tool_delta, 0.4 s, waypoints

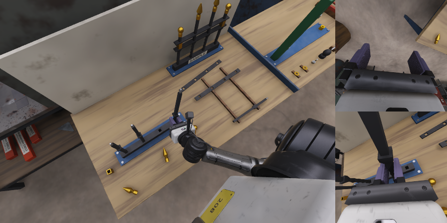R 29 664 218, -40 45 80, 92 17 36, 15. L -428 578 -280, 0 100 0, 71 0 71, 94. Base. Head -45 69. Camera 851, 0 93 37, 100 0 0

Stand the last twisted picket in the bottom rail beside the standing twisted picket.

R494442517513518476485 L500500500500500500500 B500500500 E501500
